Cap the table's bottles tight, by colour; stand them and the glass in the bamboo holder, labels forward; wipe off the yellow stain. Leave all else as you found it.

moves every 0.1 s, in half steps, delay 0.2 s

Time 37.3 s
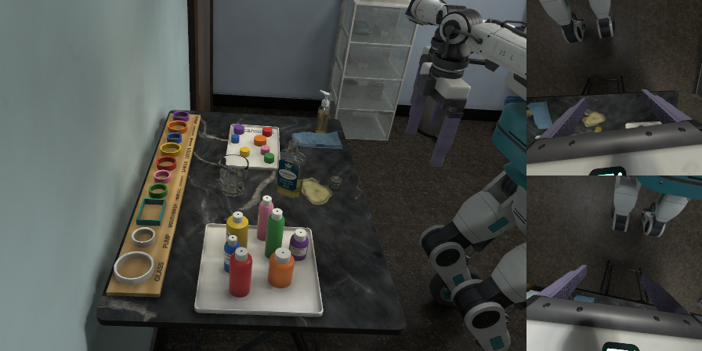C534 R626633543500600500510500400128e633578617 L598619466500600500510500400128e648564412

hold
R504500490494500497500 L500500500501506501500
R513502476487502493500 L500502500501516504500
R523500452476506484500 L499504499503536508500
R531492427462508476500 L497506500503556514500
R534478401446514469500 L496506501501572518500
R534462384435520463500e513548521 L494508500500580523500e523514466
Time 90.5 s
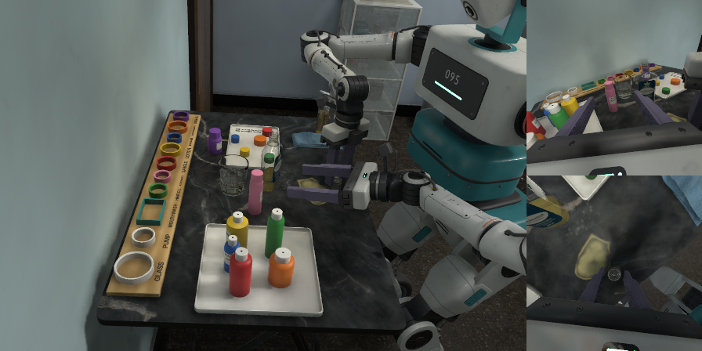C534 R562669502500600500580500560044e546601575 L529644466411525539540501592093e618611372

hold
hold
hold
hold
hold
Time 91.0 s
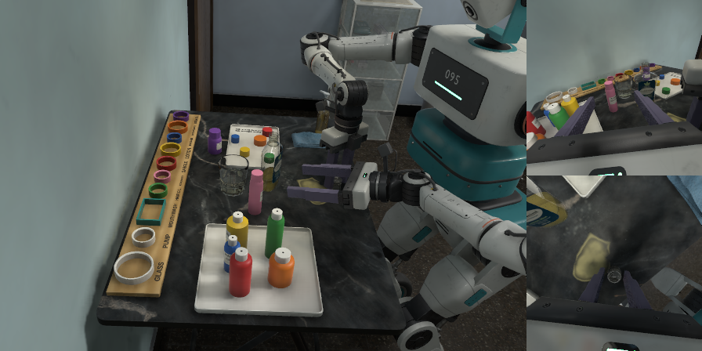C534 R562671502500600500580500560036e546603575 L529644466411525539540501592093e618611372

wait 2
R500494500
R500484500e497484497
R494470500500494500500
R484454501500482500500
R467442504500462500500
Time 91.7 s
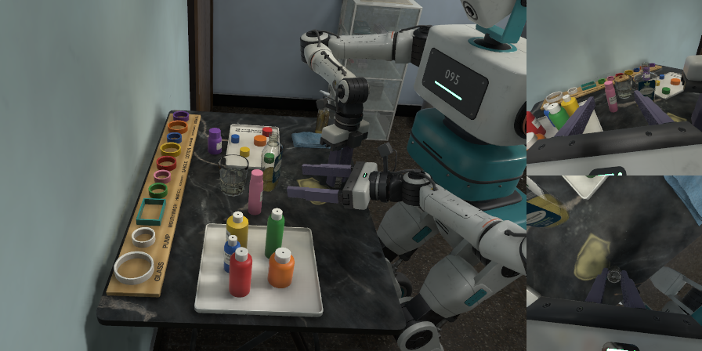C534 R562669502500600500579500561031e546601575 L529644466411524539540501592093e618611372

R450438507501438501500
R439436507500422500500
R434436507500416500500
R431436507501412501500 L500500508
R431436507501410501500 L499500521
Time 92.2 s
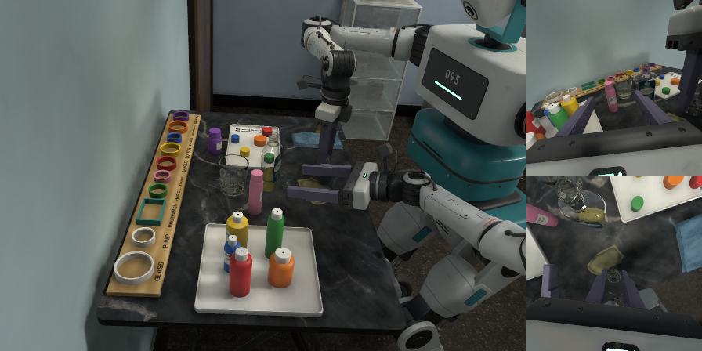C534 R551654503500600500546500589031e546592578 L529644466411524539540501592093e618611372

R431438507500410500500 L500500545
R431438507499412501500e499470490 L501500575
R431438507500414503500e499468487 L501502595e428528566
R436440507501416501500e500456486 L500500599e428526578
R446452506500428500500e501456487 L501500583
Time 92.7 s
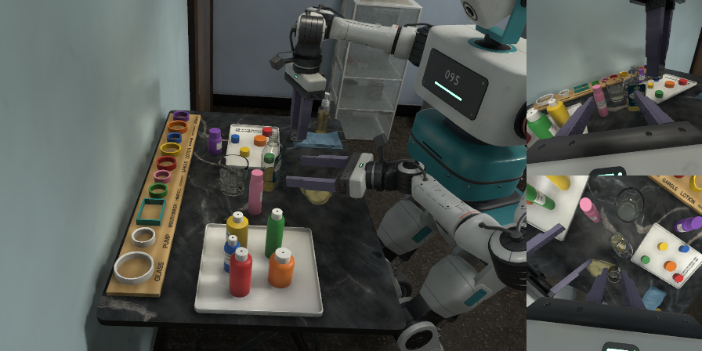C534 R530634505501600500457500590031e545584577 L529645479411525539540500592093e610615379

R462466504499450501500 L503500557
R479482501499472501500 L501500530
L500500511
R499498499501498501500
R500500500
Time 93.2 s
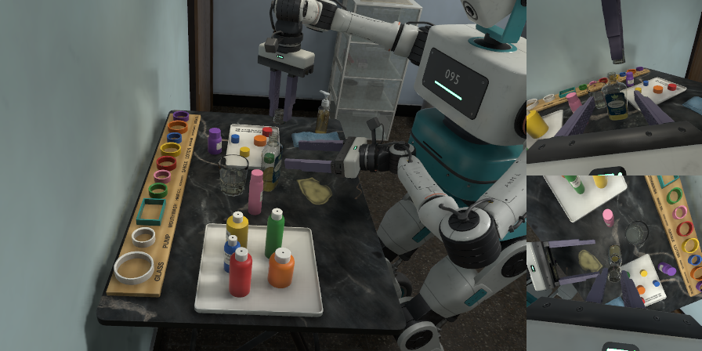C534 R519625506501600500419501559031e545577574 L529645495411525538540501592093e597621395

hold
L496500501
L490502504500502500500
L480504508
L467508513501502501500
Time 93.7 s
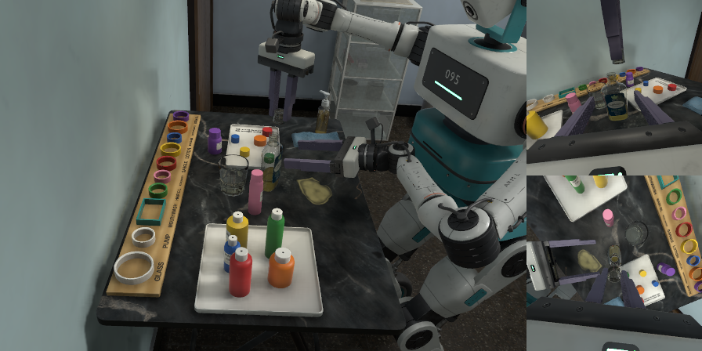C534 R519624506500600500419500559031e545577573 L528645495411525539540501592093e596621395

L460510517
L459512518
L459510518
L462510518
L469510514
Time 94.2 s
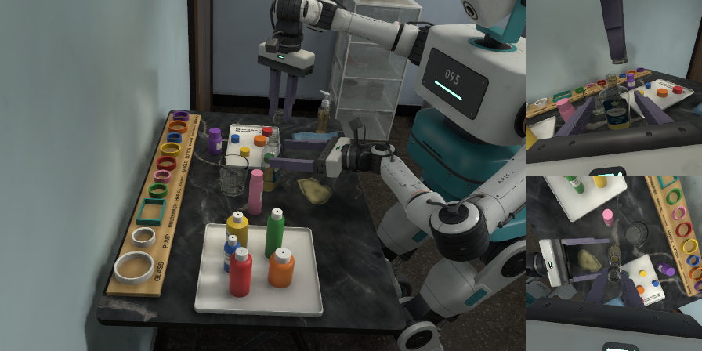C534 R519625506500600500419500559031e545577573 L519647499411524540541500591093e594621399

L479506510
L489504506
hold
L500500500
L500500500500500500472
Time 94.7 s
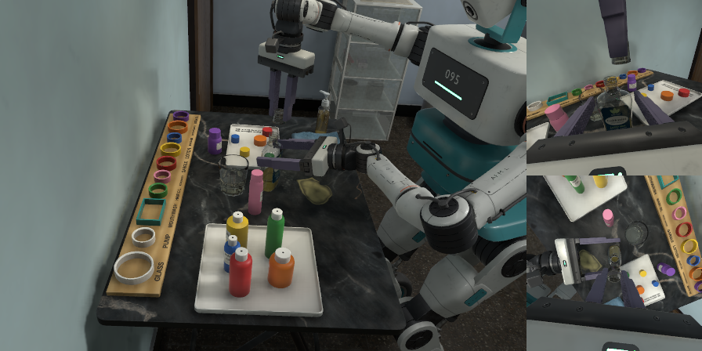C534 R519625506500600500419500559031e545577573 L512649502411524540541500591093e591621404

hold
hold
hold
hold
hold
hold
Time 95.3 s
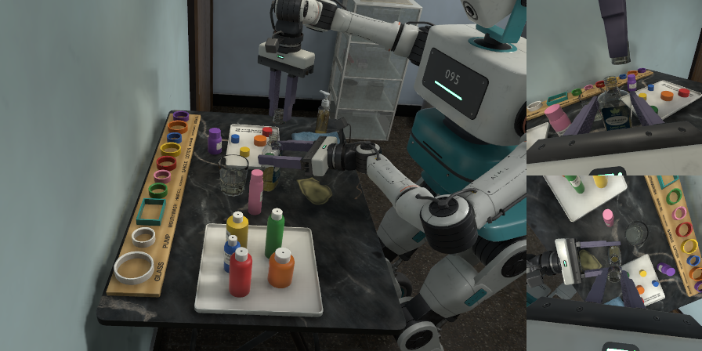C534 R519625506500600500419500559031e545577573 L512649502411524540541500591074e591621404

hold
R494504489
R489508480
R486510477
R487512479
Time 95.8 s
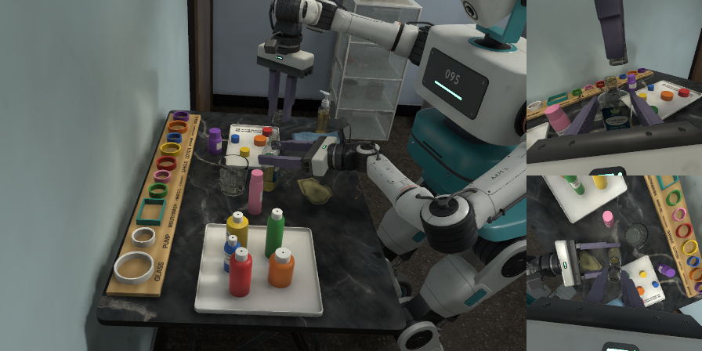C534 R519625504500600500419500559031e545577572 L512649502411524540541500591074e591621404

R493512487
R497514497
R499520501
R500526500
R501524499
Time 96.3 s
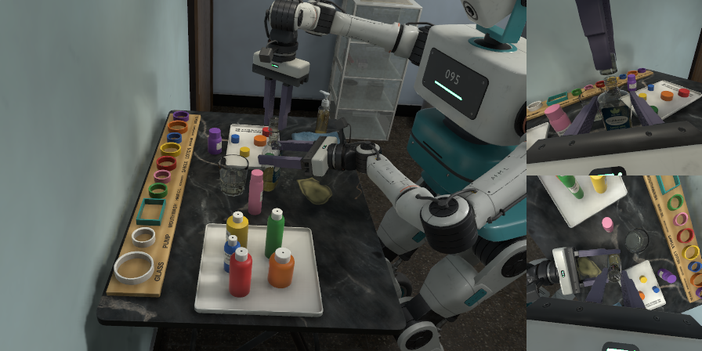C534 R516628501500600500419500559031e544578568 L512649502411524540541500591074e591621404

R500516500
R500508500
R500502500
hold
hold
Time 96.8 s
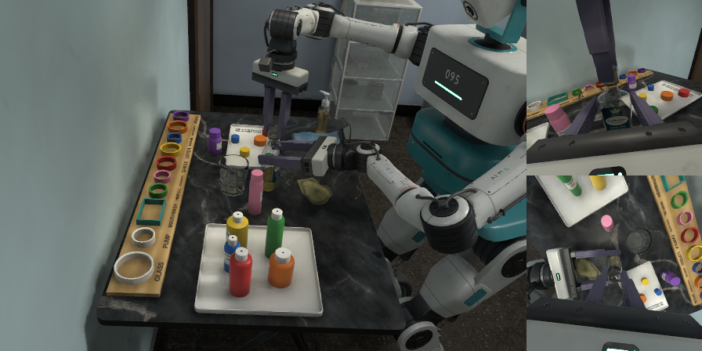C534 R517633501500600500419500559031e544581569 L512649502411524540541500591074e591621404

R500508500
R500516500
R500520500
R500518500499504499500
R500510500500524500500
R500504500500548500500e500498500
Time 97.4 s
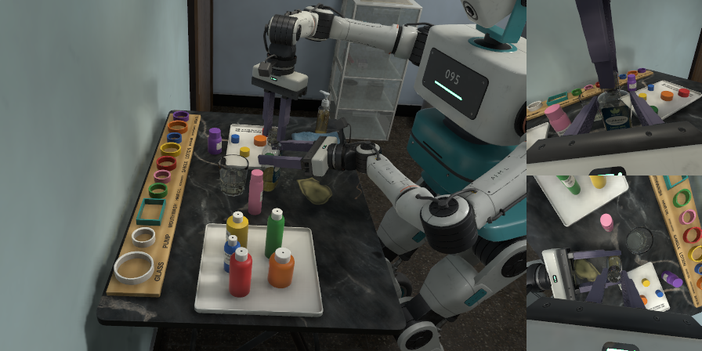C534 R516637501500600500420500559031e544582569 L512649502411524540541500591074e591621404

R500504500500576500500
R500504500500598500500e501498504
R500504500500608500500
R500504500500610500500e501492501
R500504500500610500500
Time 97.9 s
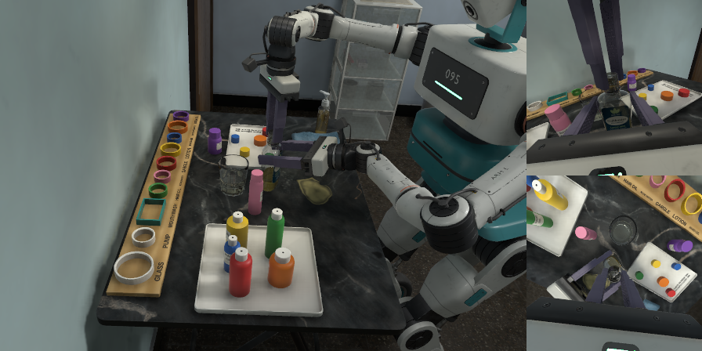C534 R516637501500600500462500593031e544582569 L512649502411524540541500591074e591621404

R500504500500610500500
R500504500500608500500
R500504500500608500500e501496504
R500504500500610500500
R500504500500610500500
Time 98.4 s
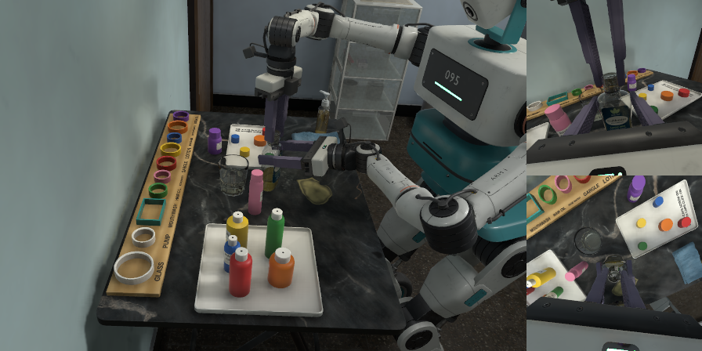C534 R516637501500600500568500573031e544581570 L512649502411524540541500591074e591621404

R500504500500610500500e500498500
R500504500500610500500
R500504500500610500500e501494501
R500504500499610499500
R500504500499610499500
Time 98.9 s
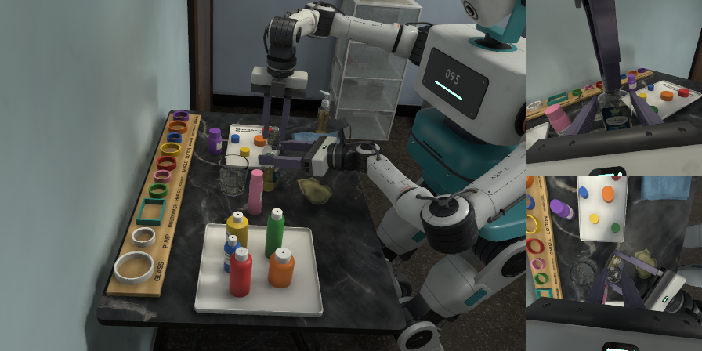C534 R516637501500600500598500478031e544580570 L512649502411524540541500591074e591621404

R500504500500610500500e501492501
R500504500500610500500
R500504500499610499500
R500504500499610499500
R500504500500610500500e501494501
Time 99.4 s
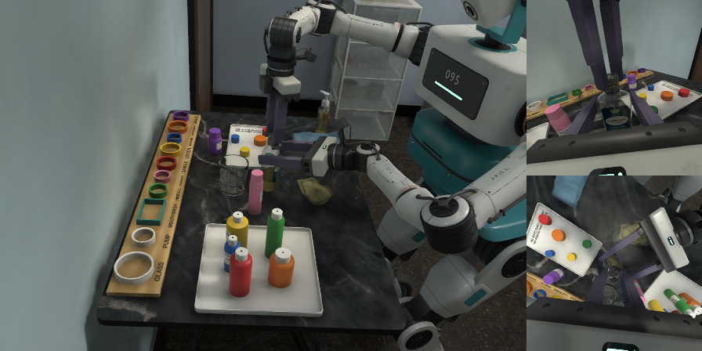C534 R516637501500600500530500405031e544578570 L512649502411524540541500591074e591621404

R500504500500608500500
R500504500499608499500
R500504500499610499500e501492501
R500504500500608500500
R500504500500600500500
